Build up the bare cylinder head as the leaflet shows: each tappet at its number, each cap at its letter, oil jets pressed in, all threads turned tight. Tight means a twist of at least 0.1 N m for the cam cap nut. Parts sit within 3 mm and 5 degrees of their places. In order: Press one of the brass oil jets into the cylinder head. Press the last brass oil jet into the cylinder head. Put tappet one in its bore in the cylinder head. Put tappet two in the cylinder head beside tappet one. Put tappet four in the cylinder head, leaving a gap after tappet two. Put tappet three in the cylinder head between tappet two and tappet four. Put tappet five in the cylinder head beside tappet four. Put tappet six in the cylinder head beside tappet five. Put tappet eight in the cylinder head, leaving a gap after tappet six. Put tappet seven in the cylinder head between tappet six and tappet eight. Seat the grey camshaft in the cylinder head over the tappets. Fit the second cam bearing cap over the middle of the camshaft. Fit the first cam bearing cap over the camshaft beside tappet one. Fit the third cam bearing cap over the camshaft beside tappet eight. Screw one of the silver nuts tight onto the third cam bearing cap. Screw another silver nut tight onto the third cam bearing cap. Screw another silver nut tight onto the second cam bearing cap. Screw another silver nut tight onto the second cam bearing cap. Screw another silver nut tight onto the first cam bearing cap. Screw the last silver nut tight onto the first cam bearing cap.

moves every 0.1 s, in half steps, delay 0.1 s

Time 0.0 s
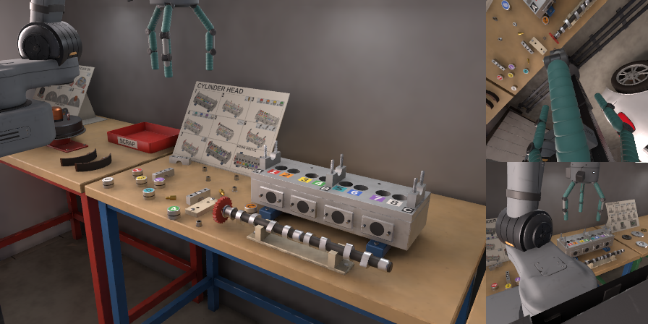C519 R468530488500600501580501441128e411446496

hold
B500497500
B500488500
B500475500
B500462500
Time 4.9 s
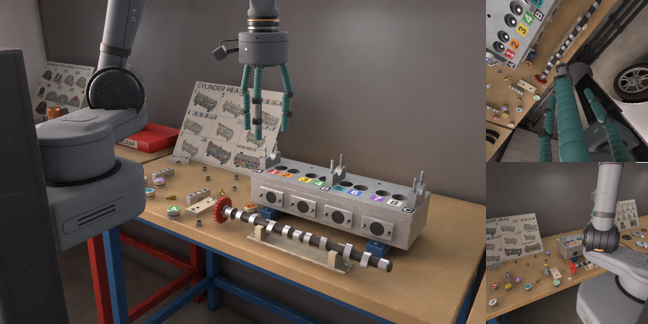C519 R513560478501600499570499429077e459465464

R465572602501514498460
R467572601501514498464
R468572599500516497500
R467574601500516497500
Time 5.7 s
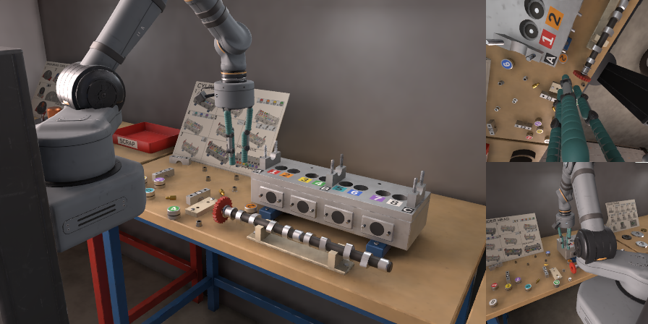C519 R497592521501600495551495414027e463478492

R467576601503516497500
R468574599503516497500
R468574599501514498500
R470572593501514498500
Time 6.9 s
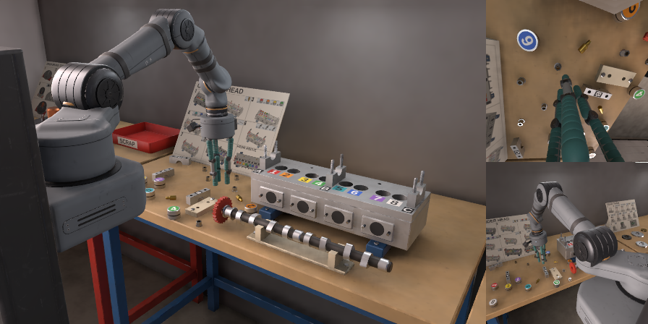C519 R485621556502600494534494406027e461509521

hold
R500470500502500501540
R500436500503500503540
R500404500506500502540e485442469
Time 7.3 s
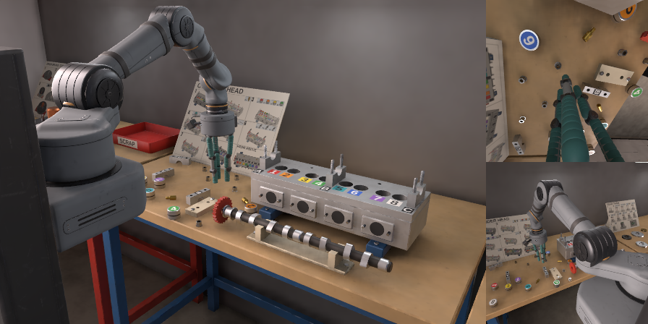C519 R485616556502600495534495406029e461507520

R500392500507500504540
R499404502506500502540
R501434498503502503540
R500466500502502501533
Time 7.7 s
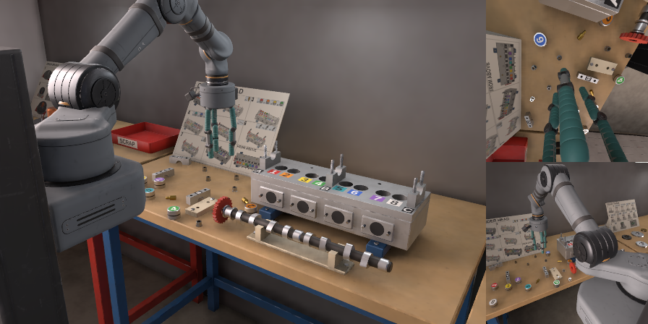C519 R485596556500600501534501406061e458494512

hold
hold
hold
R503500500
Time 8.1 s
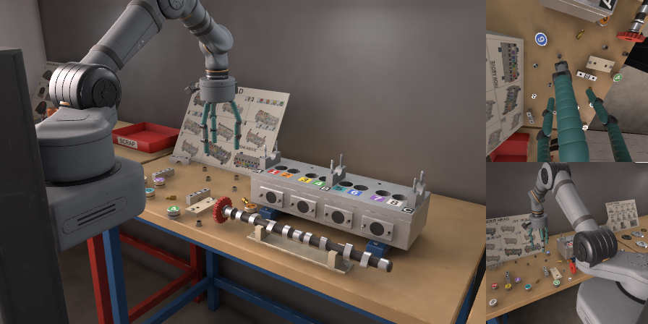C519 R485593556500600501534501406090e457491511

hold
hold
R502500501
hold
hold
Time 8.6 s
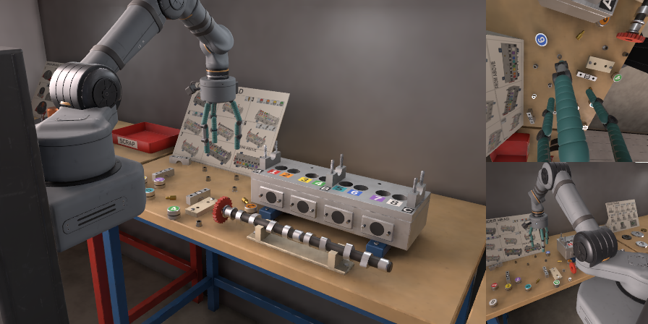C519 R485593556500600501534501406090e458492511

hold
R514508483497498500460
R531522466496494499460
R547550454496494499460
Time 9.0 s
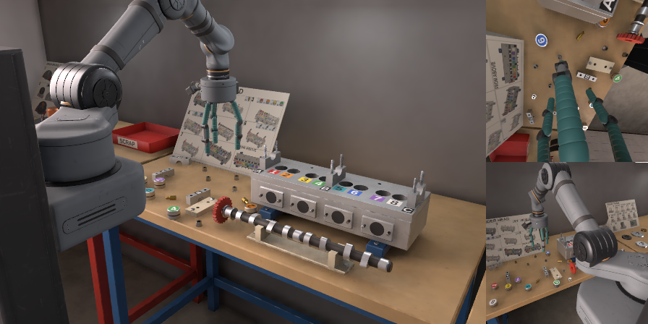C519 R486594555500600500534500406090e458492511

R553576448494492498460
R553590448493492496460
R549588452493492496460
R536572465496494499467
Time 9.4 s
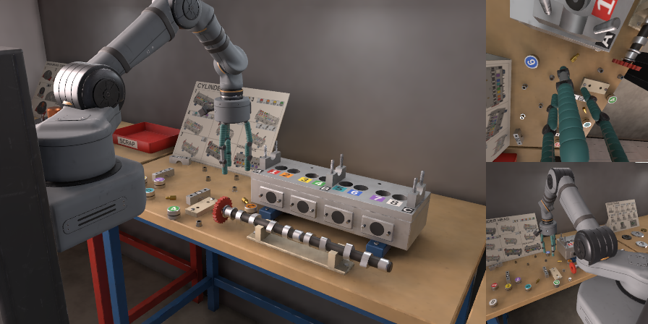C519 R497608544501600496539496408060e467498511

R521552478498496499500
R511528491
hold
hold
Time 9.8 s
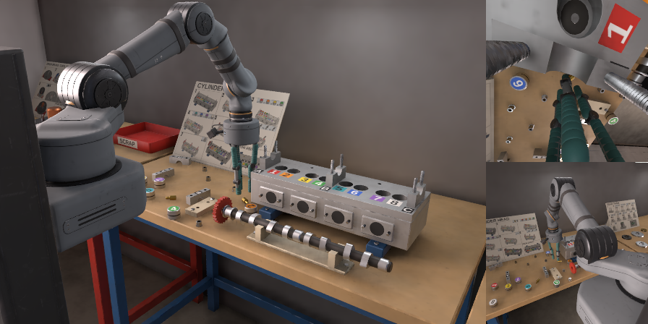C519 R502621539502600494542493410027e473505512

hold
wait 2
R497500500
hold
hold
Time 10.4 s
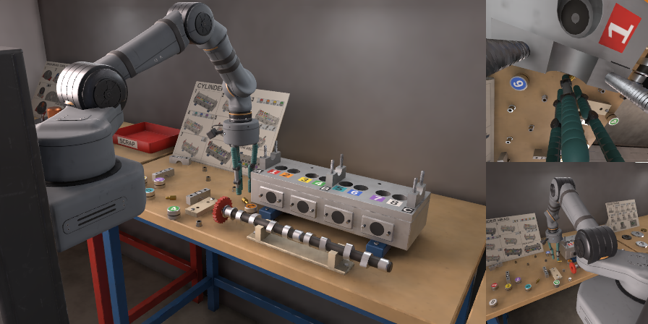C519 R502620539503600494542493410027e473505512

hold
R500514500
R498526499
R500528500
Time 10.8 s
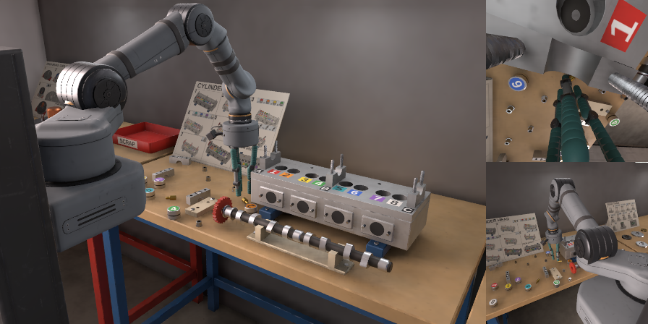C519 R502622539502600494542493410027e473506512

R500524500500498500481
R500514500500500500500
R500506500
R501502498501502498500
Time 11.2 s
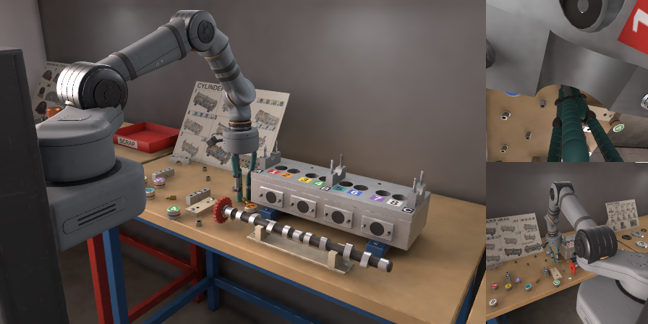C519 R502627539502600494542493410018e474509513

R501504498500504500500
hold
hold
hold
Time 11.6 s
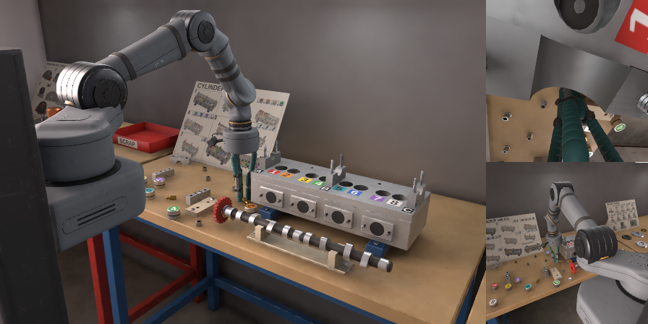C519 R502627539502600493541493409016e474510513

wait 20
R498490499
R500472500504502501500
R499436502519512506500
R497404503534524513500
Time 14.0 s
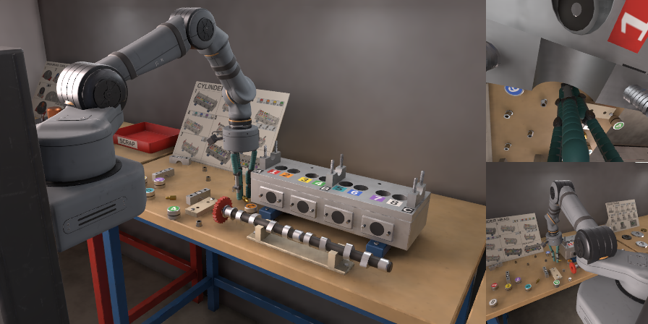C519 R502624539502600495540494409016e474507512

R496386505547532516500e493408413
R498380506557538517500e478420400
R499378507559538514500
R506382508560538509500
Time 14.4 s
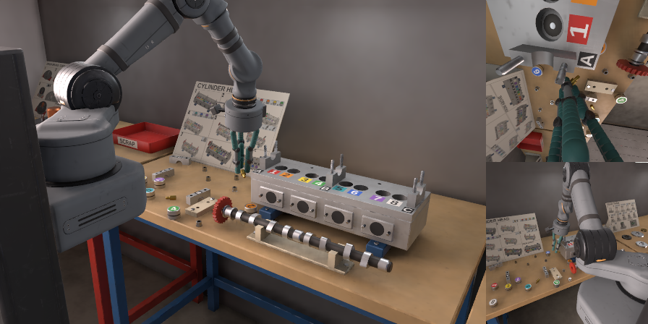C519 R502601540496596528518528406016e471489495

R530406502561538502500
R558430494562540498500
R587458485562540492500
R607478476560540488500
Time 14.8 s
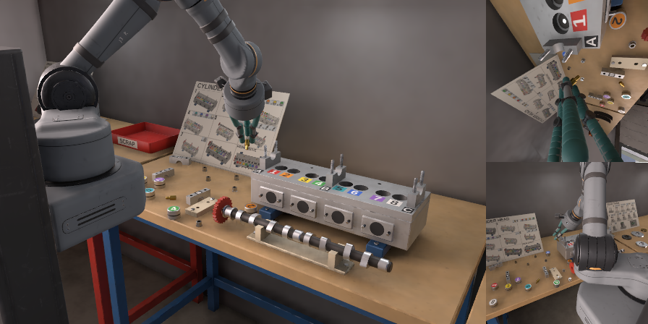C519 R508580540507574567491567426016e465483477

R620494471560542483500
R622506468558542476500
R618524467556542471500
R607542467552540470500
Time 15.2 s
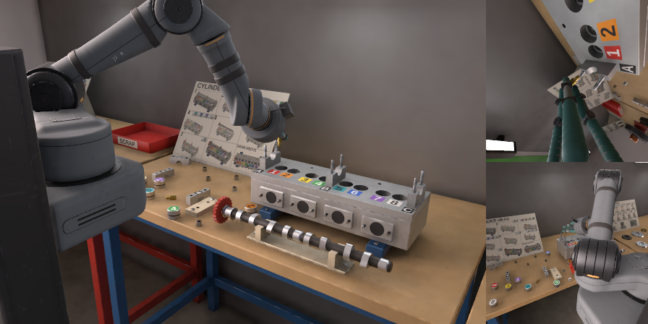C519 R532579534536538585484592465016e474500467

R573552473535530477500
R538552483519520487500e510604503
R514530493e499554504
R501510498
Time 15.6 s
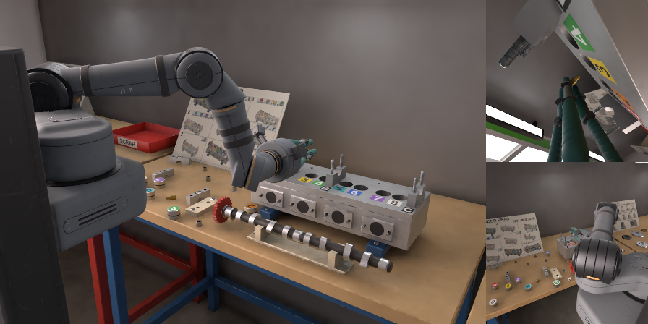C519 R548589529558508581495600493016e482529465

hold
R500502500500500500500
hold
R500500500
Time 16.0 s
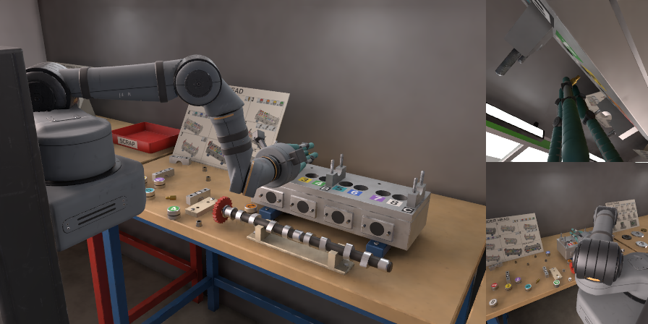C519 R548590529559508580496600494016e481530466

hold
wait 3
R503502500
R504506501502502501500
R506510502
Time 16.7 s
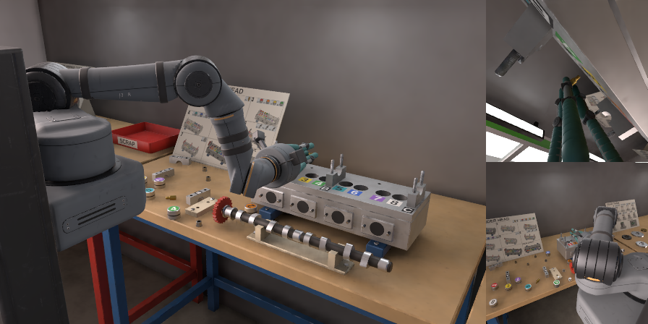C519 R549590529559507580496600494016e481531466

R506510502500502500500
R504510501499502502500
R503510500
R500512500
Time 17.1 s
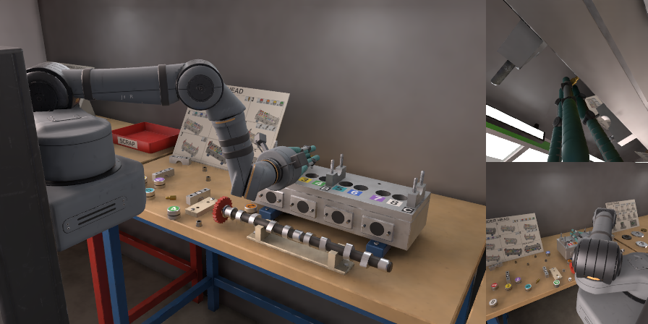C519 R550592529560508580495600494016e482533467

R500512500
R500512500502500501500
R500510500
R500510500
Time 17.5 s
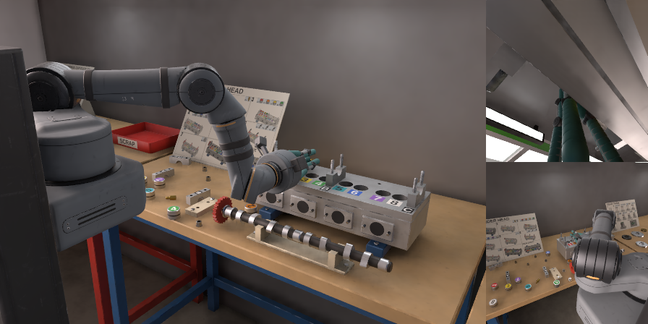C519 R550595529560508580494600495016e482535467

R500512500
R500512500
R500516500
R502518501
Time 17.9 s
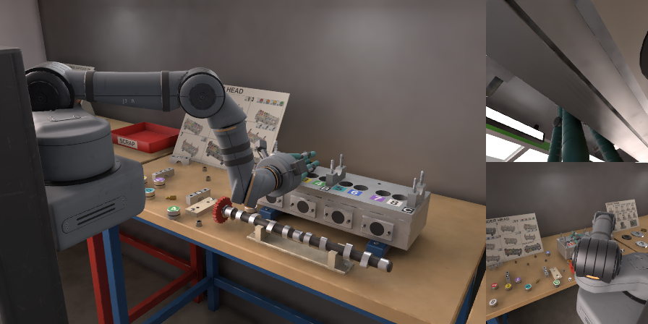C519 R550596529560507580495600496016e483537467

hold
hold
hold
R502510501
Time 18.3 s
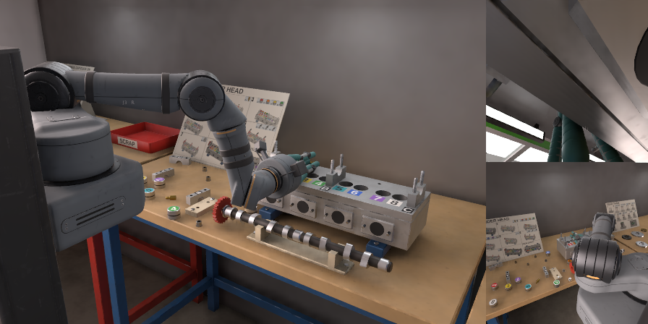C519 R550596529560506580495600496016e483538467

R502506501
R502502501
R502498501
R502496501
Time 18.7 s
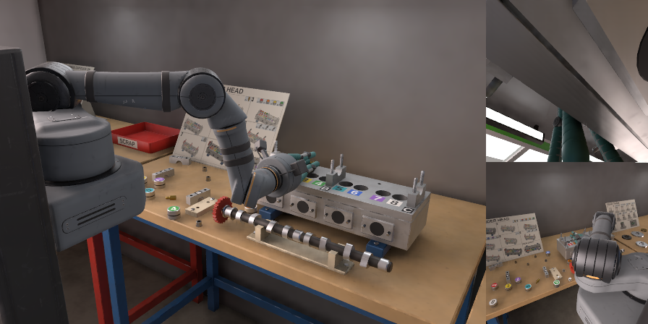C519 R550596529560507580494600495016e483537467

hold
hold
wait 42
R500500500500500500500
hold
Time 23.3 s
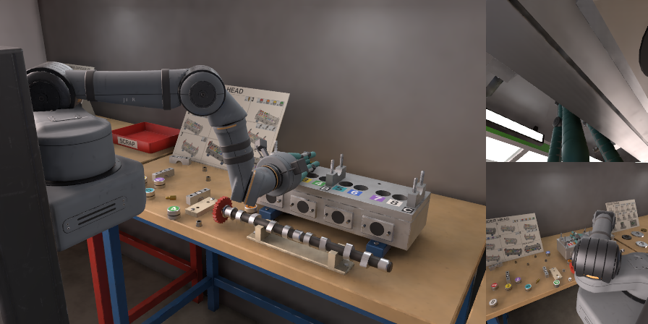C519 R550596529560509580493600494016e483536467

hold
hold
hold
R500498500500500500510
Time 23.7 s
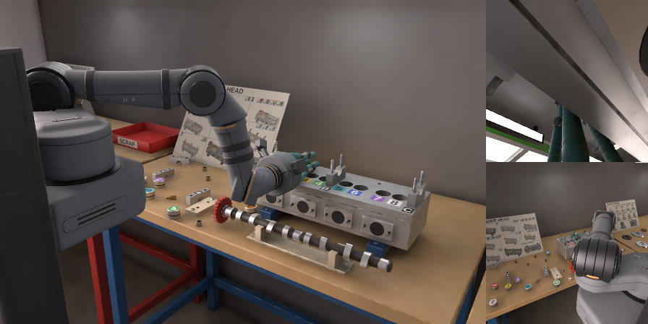C519 R550596529560509580493600494016e483536467

R500498500501500498508
R500496500
hold
hold
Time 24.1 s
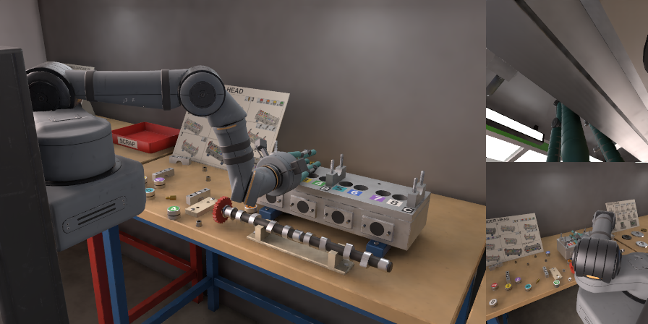C519 R550596529560508580494600495024e483536467

hold
R500494500
R500480500
R489464504492494506500
R461450509476484516500
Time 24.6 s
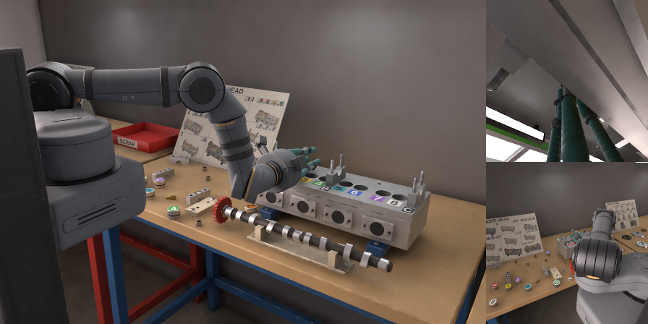C519 R550593529560509580493600494024e482534467

R436444511461474524503
R419448512450466528500
R414454511444462529500
R413456510441462526500
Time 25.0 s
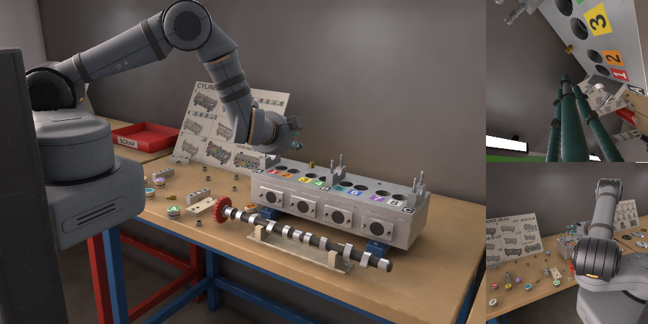C519 R535581532539542582481591463027e477504466

R415456507439464522500
R420460505439468516500
R419474502441474513500
R414514503444488513500
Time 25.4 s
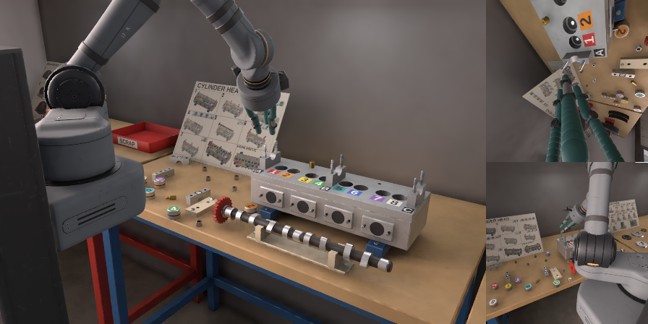C519 R516572534512578562484563424027e466478473

R405552506446504511500
R409570511453520509500
R412574514461534509500e458524564
R410576513464548511500e456538567
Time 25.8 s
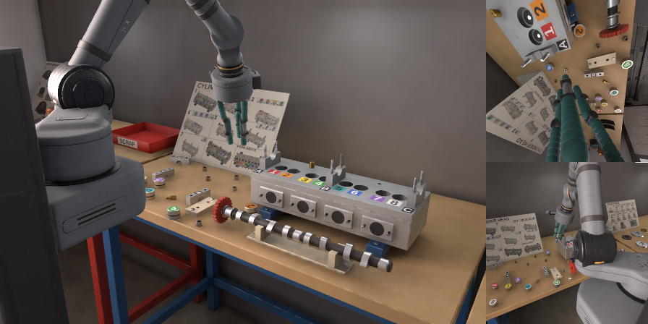C519 R497583535507596529473529408027e457474484

R407578510468558512500
R410576510476564513500
R416572512483568514500
R423564510490570512500
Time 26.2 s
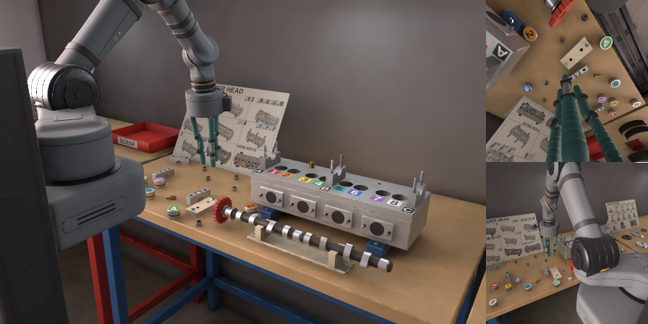C519 R477600537504600505434506425027e449483498

R427558509494572510500
R431556510495572509500
R436556511498570509500
R447552510499558507500
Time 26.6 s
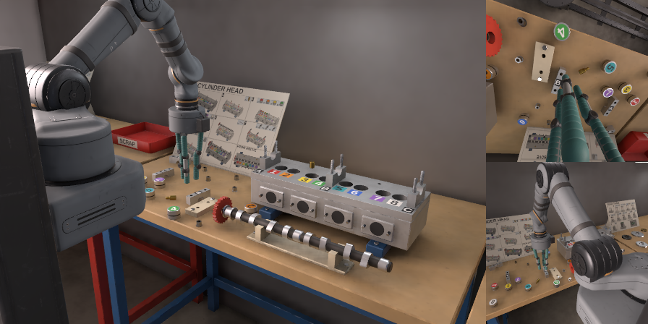C519 R462613539497600499405496469027e445492507

R464544506500542506500
R482528503502522501500
R493512502502508501500
hold
